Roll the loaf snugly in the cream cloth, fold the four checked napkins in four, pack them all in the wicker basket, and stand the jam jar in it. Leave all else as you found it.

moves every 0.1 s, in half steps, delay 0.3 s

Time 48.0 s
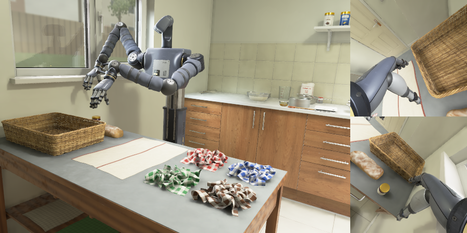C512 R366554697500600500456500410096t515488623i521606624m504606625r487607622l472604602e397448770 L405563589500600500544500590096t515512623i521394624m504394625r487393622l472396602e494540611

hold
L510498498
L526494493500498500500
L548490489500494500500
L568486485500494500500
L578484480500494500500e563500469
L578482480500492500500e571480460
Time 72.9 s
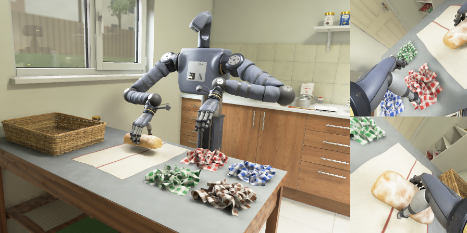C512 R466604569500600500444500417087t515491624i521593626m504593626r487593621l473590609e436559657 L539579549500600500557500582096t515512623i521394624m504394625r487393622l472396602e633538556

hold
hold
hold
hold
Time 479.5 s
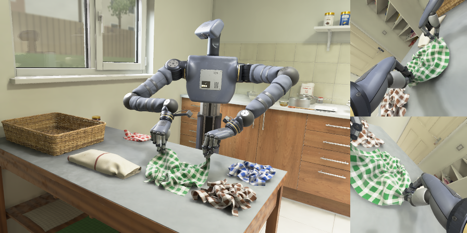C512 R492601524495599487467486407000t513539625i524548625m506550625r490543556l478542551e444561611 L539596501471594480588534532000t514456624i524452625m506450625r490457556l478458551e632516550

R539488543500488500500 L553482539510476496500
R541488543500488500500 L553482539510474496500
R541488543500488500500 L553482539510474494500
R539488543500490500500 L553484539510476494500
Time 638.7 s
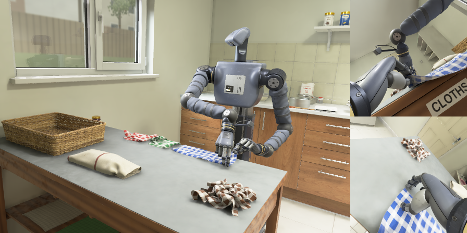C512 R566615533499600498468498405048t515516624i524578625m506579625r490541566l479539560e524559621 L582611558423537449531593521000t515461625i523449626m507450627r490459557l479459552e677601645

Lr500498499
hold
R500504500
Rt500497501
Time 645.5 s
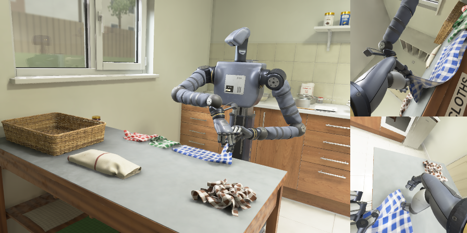C512 R566600539504600509537507407043t515518624i523576626m506576625r490540566l479539560e510550624 L573600564439549438564577498000t514461625i523449626m507450627r490457556l478458551e689596629

R512508504502470504500
R510508502502470506500
R512508502500468506500
R510508504500468506500e518492488
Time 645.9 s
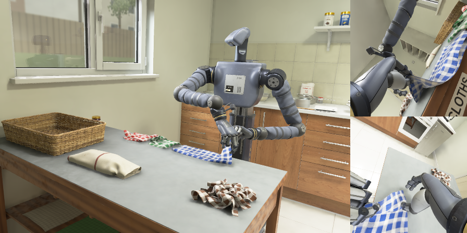C512 R568601540497599511557510419043t515518624i523576626m506576625r490540566l479539560e514549621 L573600564439549438564577498000t514461625i523449626m507450627r490457556l478458551e689596629

R512508504502468506500e520482486
R510508502502470506500e522482486
R510508502502474504500
R506506502502480502500
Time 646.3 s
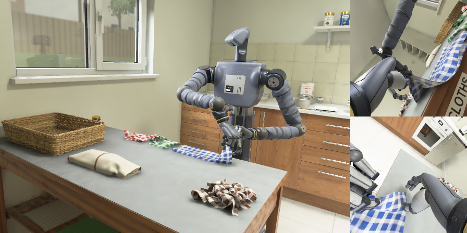C512 R570603540491599510574514434043t515518624i523576626m506576625r490540566l479539560e518549619 L573600564439549438564577498000t514461625i523449626m507450627r490457556l478458551e689596629

R504502502500488502500
hold
hold
R500504502
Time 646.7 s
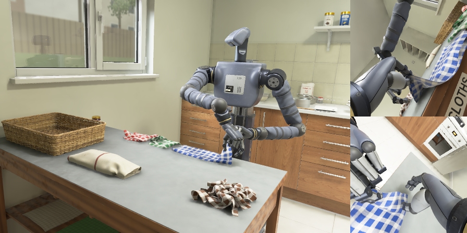C512 R572605540486599509585517450043t515518624i523576626m506576625r490540566l479539560e523547616 L573600564439549438564577498000t514461625i523449626m507450627r490457556l478458551e689596629

R500510502
R500518502
R500520502
R502522502
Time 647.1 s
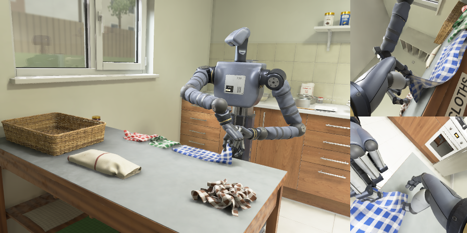C512 R572605541485598509586518451043t515518624i523576626m506576625r490540566l479539560e523547616 L573600564439549438564577498000t514461625i523449626m507450627r490457556l478458551e689596629

R502522502
R502522502
R500522502
R500518502
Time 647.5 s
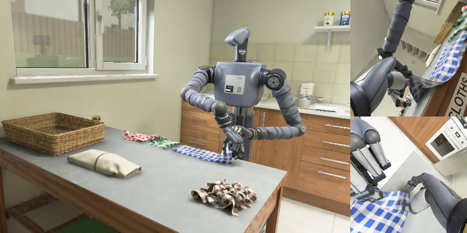C512 R572609541485598509586518451043t515518624i523576626m506576625r490540566l479539560e524549617 L573600564439549438564577498000t514461625i523449626m507450627r490457556l478458551e689596629

R500512502
R500506500
hold
hold
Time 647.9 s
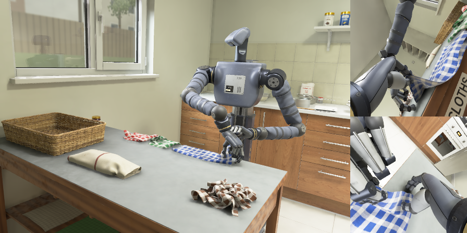C512 R572613541485598509586518451043t515518624i523576626m506576625r490540566l479539560e525551617 L573600564439549438564577498000t514461625i523449626m507450627r490457556l478458551e689596629

hold
R496500502t500505500i500495500m500496500
hold
R496502504i500495500m500496500
R498500504t500504500i500495500m500496500
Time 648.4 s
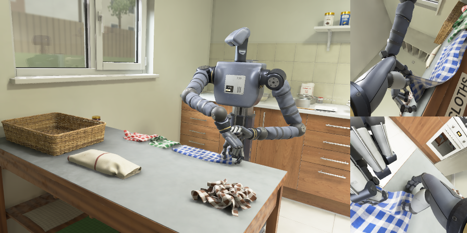C512 R573614541485598509586517451042t515518624i523575625m506576625r490540566l479539560e525552617 L573600564439549438564577498000t514461625i523449626m507450627r490457556l478458551e689596629

R496500504i500495500m500496500
R496500504t500503500i500494500m500496500
R496500504t500504500i500495500m500496500
R498500504t500504500i500494500m500496500
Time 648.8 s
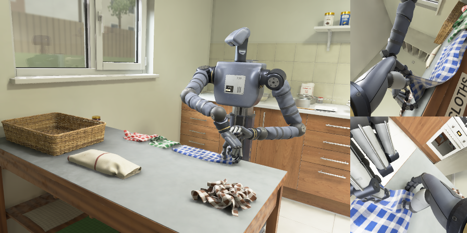C512 R572614542485598509586518451030t515524624i523568626m506570625r490540566l479539560e524552618 L573600564439549438564577498000t514461625i523449626m507450627r490457556l478458551e689596629

R498502504t500504500i500494500m500496500
R496502504t500504500i500494500m500496500
R496500504t500504500i500494500m500496500
R498500504t500504500i500494500m500495500
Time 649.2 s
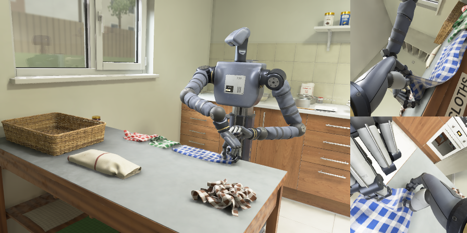C512 R571615543485598509586518451021t515527624i523562626m506566625r490540566l479539560e522552618 L573600564439549438564577498000t514461625i523449626m507450627r490457556l478458551e689596629

Rt500504500i500494499m500495500
Rt500504500i500494499m500495500
Rt500504500i500494499m500495500
Rt500505500m500495500
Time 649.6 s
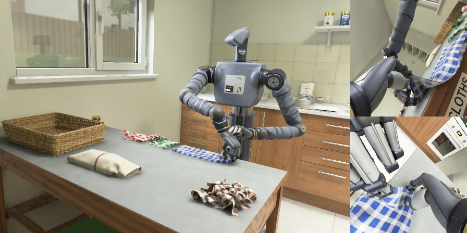C512 R570615544485598509586518451009t515532624i524554626m506559625r490540566l479539560e521553619 L573600564439549438564577498000t514461625i523449626m507450627r490457556l478458551e689596629

Rt500505500m500495500
Rt500506500m500495500
Rm500494499
Rm500497498
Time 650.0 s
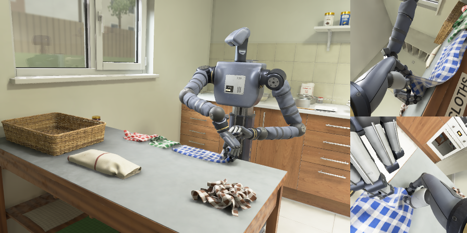C512 R570615544485598509586518451001t515535625i524549625m506554626r490540566l479539560e521553619 L573600564439549438564577498000t514461625i523449626m507450627r490457556l478458551e689596629

Rt502521492i497491496m499490494r500501499l500501498
Rt504534484i494484493m498483490r500500497l500500497
Rt506543477i492480490m497479487l501500497
Rr500500497l501500497
Rr500500497
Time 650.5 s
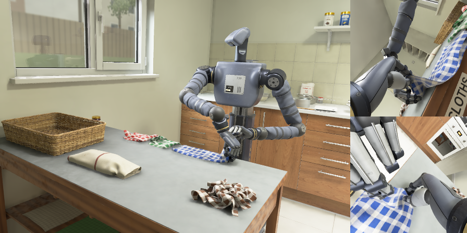C512 R570615544485598509586518451000t514536626i525549625m507553626r490540566l479539560e521553619 L573600564439549438564577498000t514461625i523449626m507450627r490457556l478458551e689596629

R498500500r500500497l500500498
R498498500r500500497l500500498
R494492502500502498500t507542477l500500498 L500498502
R490486502498504496500r500501497l500501498 L500498502500500498500
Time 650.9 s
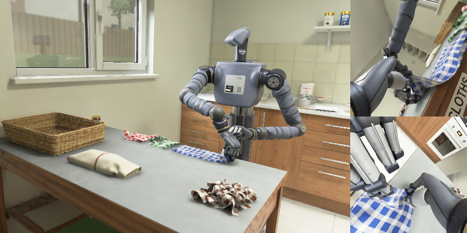C512 R571615544485598509586518451000t513537625i524547625m507553626r490540561l479539555e521553619 L573600564439549438564577498000t514461625i523449626m507450627r490457556l478458551e689596629

R484478504496504496500l500501498 L498498502498500496500
R480474504496506494500e468488509 L498498502498500496500
R478472504498506494500m497478487r499501499l500501499 L498498502498500496500
R478472506498506494500l500501499 L498496504496500494500
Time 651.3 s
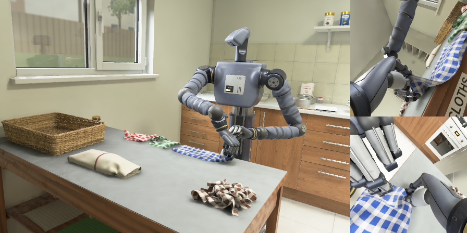C512 R569613544487599508585516450000t513537625i524547625m507553626r490540558l479540553e519552620 L573600564439549438564577498000t514461625i523449626m507450627r490457556l478458551e689596629

R478470508496506494500r500501499 L494492506494500492500
R474468511496508494500r500502499l500501499 L490490508492500488500
R472466513496510492500 L486486512490500484500
R470466515496510492500 L482484514488500482500
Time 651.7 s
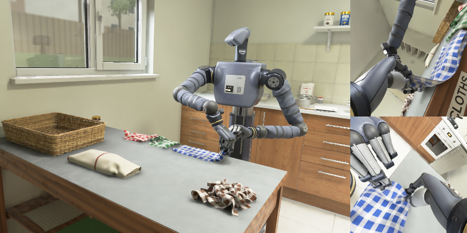C512 R565607545491599506583511446000t513537625i524547625m507553626r490541557l478541551e512550622 L573599564441550436567574496000t514461625i523449626m507450627r490457556l478458551e690595626

R470466517496508492500 L480482514488500482500
R472468515496508494500 L482484514488500482500
R476476513496508494500 L486488512490500484500
R484484508 L490490508494500490500
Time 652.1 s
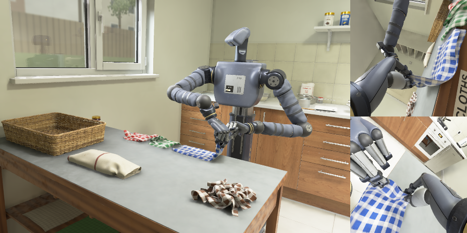C512 R559599548497600503580504440000t512537625i524546624m507553626r490543556l478542551e504549628 L570596567447551432575565490000t514461625i523449626m507450627r490457556l478458551e691593617

R494492504t508542477
L500498502500502498500
R502500500500500500500
R500500500 L500500500500500500500
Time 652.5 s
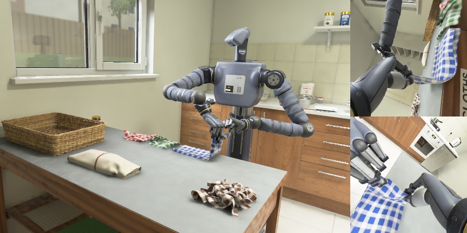C512 R555595550500600500577500436000t512537625i524546624m507553626r490543556l478542551e497548633 L567594569452551429581557487000t513461625i523449626m507449627r490457556l478458551e690591607

hold
hold
hold
R494494504498502498500 L494494504496500494500
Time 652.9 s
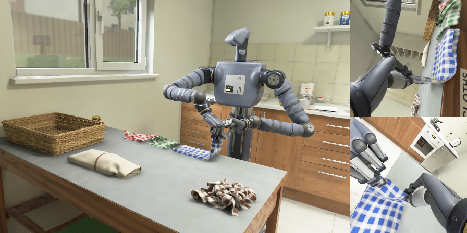C512 R555595550500600500577500436000t512537625i524546624m507553626r490543556l478542551e497548633 L567594569452551429581557486000t513461625i523449626m507449627r490457556l478458551e690591606

R486490510496504496500 L486490510492500488500e483498468
R476484517496506494500 L476484517488500482500e469498457
R470480521494506494500 L470480521486500478500e455502453
R468476523494506494500 L468476523483500476500
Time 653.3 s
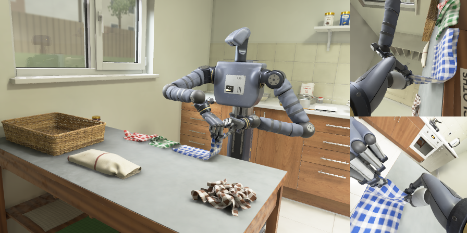C512 R554594551501600499577499436000t512537625i524546624m507553626r490543556l478542551e497548634 L566593569453551428583554485000t513461625i523449625m507449627r490457556l478458551e689591605

R468476523494508492500 L468478523481500474500
R468476521494508492500e469492539 L468476523481500474500
R468480521494508494500 L468480523483500474500
R468488523494506492500 L470490523483500476500
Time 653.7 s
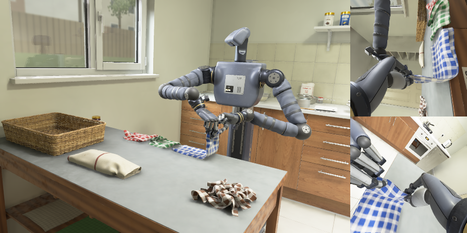C512 R548589555505600495573493432000t512537625i524546624m507553626r490543556l478542551e490548641 L561589574462549422590539480000t513461625i523449625m507449627r490457556l478458551e680591597

R470500523492506492500 L470502523485502476500
R470514521492506492500 L470514521486500478500
R470526521492504492500 L470524521486500478500
R470532521490504490500 L470530521486500478500
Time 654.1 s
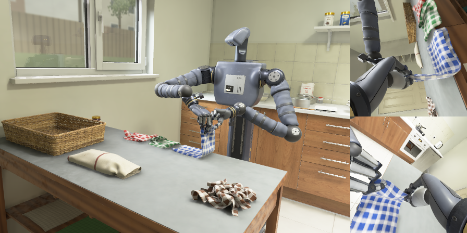C512 R542586559510599490569486429000t512537625i524546624m507553626r490543556l478542551e484548649 L555586578470545416595521477000t513460625i523449625m507449627r490457556l478458551e665594592

R472532521490504490500 L470532521486500480500
R470532523490504492500 L470534521488500480500
R470530521490506492500 L472532521488500478500
R472532521490506490500 L472530521486500478500e454502507
